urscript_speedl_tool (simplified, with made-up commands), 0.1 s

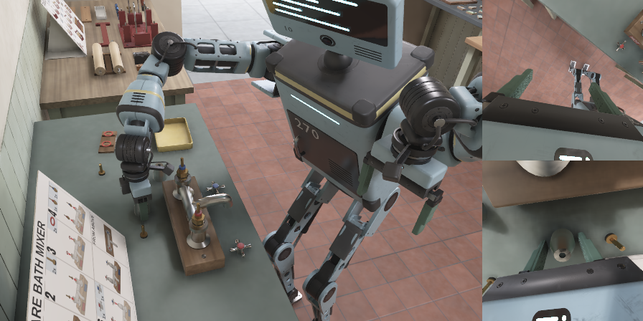R -235 833 828, 0 100 0, 41 0 -91, 59. L 296 508 532, 0 100 0, -62 0 79, 110. Base. Camera 850, 3 62 79, 100 -5 0

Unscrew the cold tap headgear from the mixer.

right: speedl(in_tool([0.000, 0.000, -0.129, 0.00, 0.00, 0.00]), a=5)
right: rq_move(118)
left: speedl(in_tool([0.000, 0.000, 0.000, 0.00, 0.00, 0.00]), a=5)
left: rq_move(0)
set_base([0.000, 0.000, 0.00])
